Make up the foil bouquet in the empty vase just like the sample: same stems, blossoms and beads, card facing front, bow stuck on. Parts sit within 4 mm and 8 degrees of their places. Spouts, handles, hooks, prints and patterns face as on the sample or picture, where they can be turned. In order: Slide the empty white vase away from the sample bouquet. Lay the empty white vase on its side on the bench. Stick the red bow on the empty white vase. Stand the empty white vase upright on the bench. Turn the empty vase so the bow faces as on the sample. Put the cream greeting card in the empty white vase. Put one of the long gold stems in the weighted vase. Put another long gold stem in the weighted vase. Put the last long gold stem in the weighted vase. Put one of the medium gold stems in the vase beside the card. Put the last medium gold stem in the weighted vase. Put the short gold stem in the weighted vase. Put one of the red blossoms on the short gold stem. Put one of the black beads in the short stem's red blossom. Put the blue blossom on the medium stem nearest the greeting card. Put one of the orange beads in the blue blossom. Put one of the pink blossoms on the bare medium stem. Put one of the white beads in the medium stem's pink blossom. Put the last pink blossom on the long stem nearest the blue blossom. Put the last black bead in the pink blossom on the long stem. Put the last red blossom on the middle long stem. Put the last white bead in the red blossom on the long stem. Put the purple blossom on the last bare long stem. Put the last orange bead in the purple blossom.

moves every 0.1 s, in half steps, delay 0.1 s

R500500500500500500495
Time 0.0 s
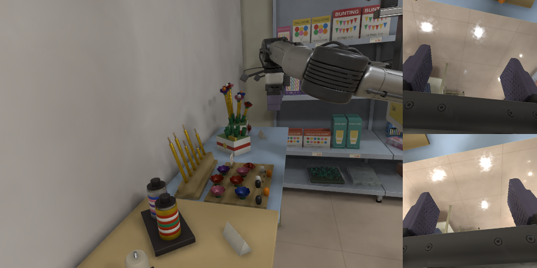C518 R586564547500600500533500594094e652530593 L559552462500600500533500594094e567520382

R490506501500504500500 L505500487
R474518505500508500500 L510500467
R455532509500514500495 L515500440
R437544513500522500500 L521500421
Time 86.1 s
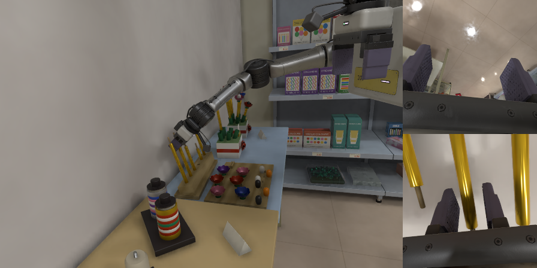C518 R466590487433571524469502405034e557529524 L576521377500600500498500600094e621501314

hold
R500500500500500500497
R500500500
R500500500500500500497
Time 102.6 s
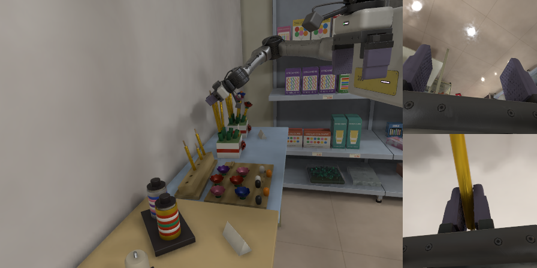C518 R504559550423557528482523404013e592505592 L576521377500600500498500600094e621501314

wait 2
R500506500
R500510502
R500510504500500502500
R500510504
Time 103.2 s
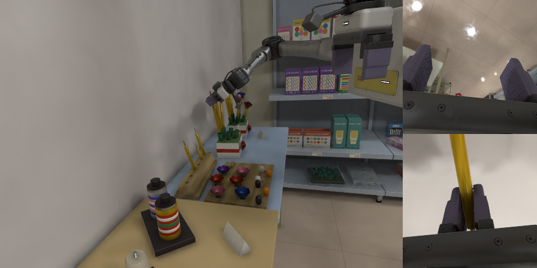C518 R504561550423557528482523404013e592505592 L576521377500600500498500600094e621501314

R502512502
R502512502
R502512502
R502512502
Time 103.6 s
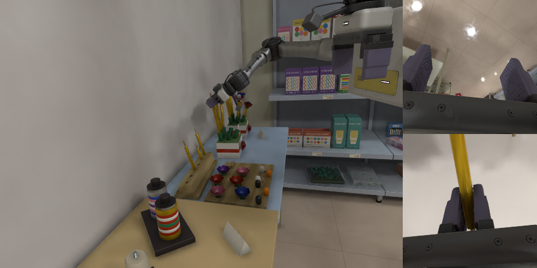C518 R504563550422556528482524404013e592507593 L576521377500600500498500600094e621501314

R502510502
R502512502
R500512502
R500512502
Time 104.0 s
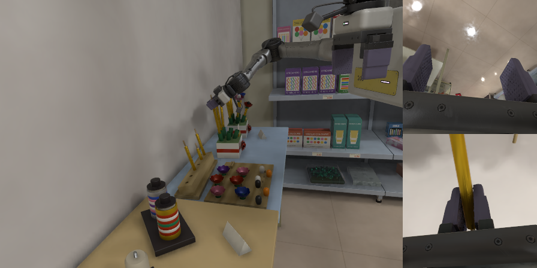C518 R505566551422556528482524404013e592508593 L576521377500600500498500600094e621501314

R502510502
R502510502
R502510502
R502512504
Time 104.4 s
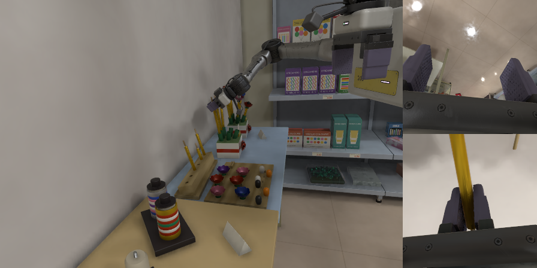C518 R505568551422556528482524404013e592509593 L576521377500600500498500600094e621501314

R502512504
R500512502
R500510502
R502510502
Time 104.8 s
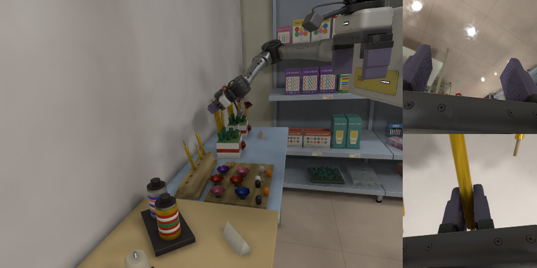C518 R505571552422556528482523404013e592511593 L576521377500600500498500600094e621501314

R502508502
hold
hold
R500502500500498500511
hold
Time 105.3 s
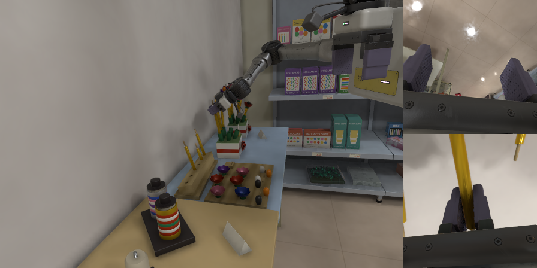C518 R506572552422556528482523404013e592511593 L576521377500600500498500600094e621501314

R500500500500500500500
hold
hold
hold
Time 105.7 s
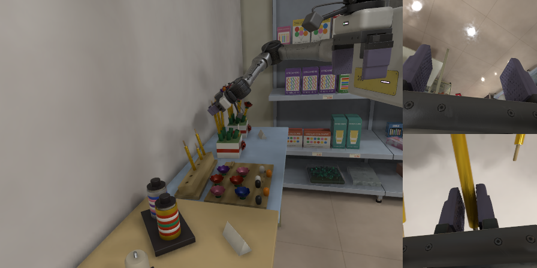C518 R506572552422556528483523404024e592511593 L576521377500600500498500600094e621501314

hold
R515490494
R533478488
R546474476
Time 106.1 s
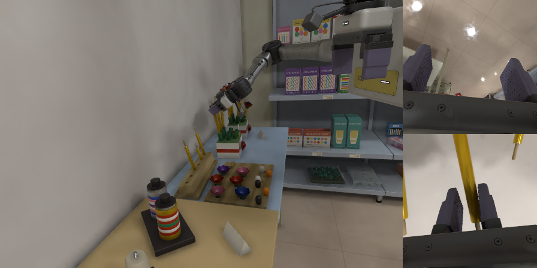C518 R509570551422556528483523404024e594510594 L576521377500600500498500600094e621501314

R550480466498504498500
R538514443491510493500
R519554421487514489500e438514455
R498576418484516486500e422526437
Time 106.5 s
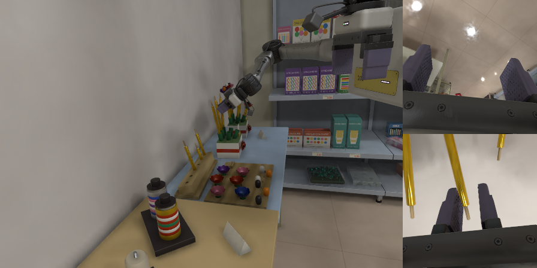C518 R517573539427561529478519404024e589511590 L576521377500600500498500600094e621501314

R478578432482518484510e430530436
R446564468482520484500
R416546504482520486500
R406530525484516488500
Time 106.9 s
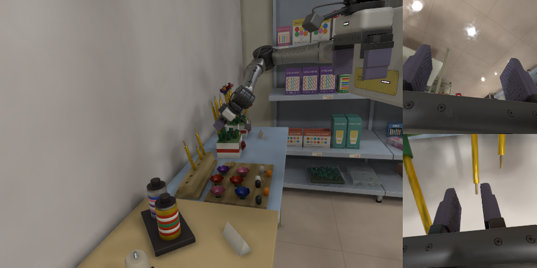C518 R506587531439573531465510407034e577518577 L576521377500600500498500600094e621501314

R411520531487514489500
R431512526489510493500
R452508520491506495500
R475504513
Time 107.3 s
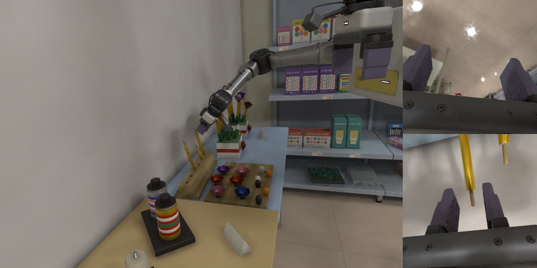C518 R491591536447580529458505409034e572520571 L576521377500600500498500600094e621501314

hold
hold
hold
R496516502
R495534505
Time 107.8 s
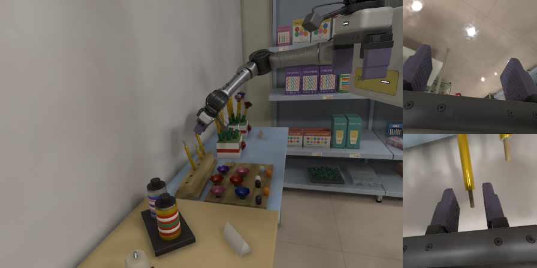C518 R490591536447580529458504409034e572520571 L576521377500600500498500600094e621501314

R493536505502500500500
R491532507
R487526508
R487524510
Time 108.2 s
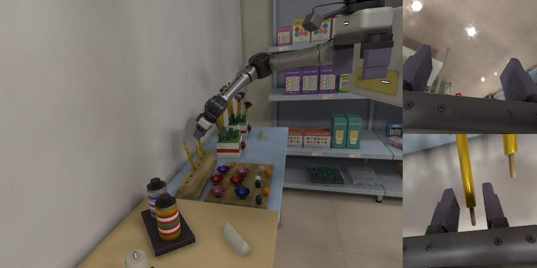C518 R488599538447580529458505410034e571526568 L576521377500600500498500600094e621501314

R485522508
R487518508
R492510503
hold
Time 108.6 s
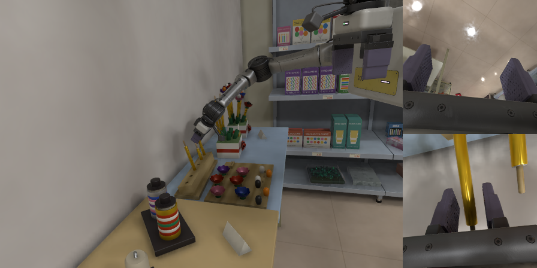C518 R485603540447580529458505410034e570528566 L576521377500600500498500600094e621501314

R500500502
R500500502500500500497
hold
hold
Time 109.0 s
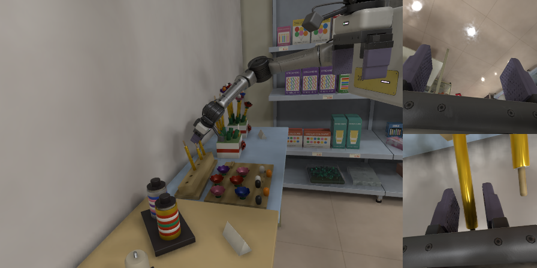C518 R485603540447580529458505409034e570528566 L576521377500600500498500600094e621501314

hold
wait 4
R500500500500500500497
hold
R500500500500500500497
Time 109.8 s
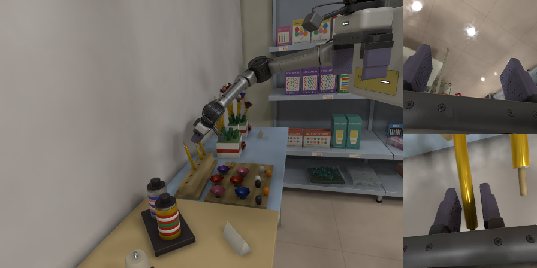C518 R485603540447580529458505409029e570528566 L576521377500600500498500600094e621501314

hold
R500500500500500500497
hold
R500500500500500500497
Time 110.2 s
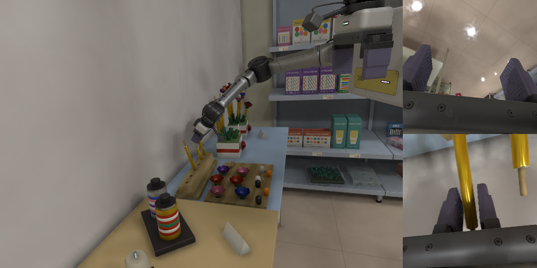C518 R485603540447580529458505409023e570528566 L576521377500600500498500600094e621501314

hold
R500500500500500500497
hold
R500500500500500500497
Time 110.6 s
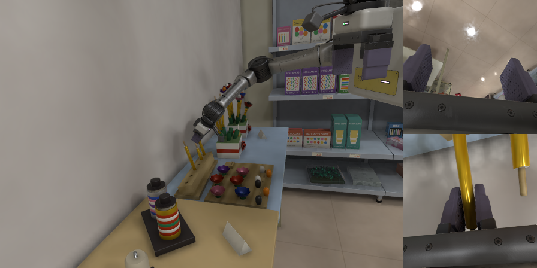C518 R485603540447580529458505409017e570528566 L576521377500600500498500600094e621501314

hold
R500500500500500500497
hold
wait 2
R494478501
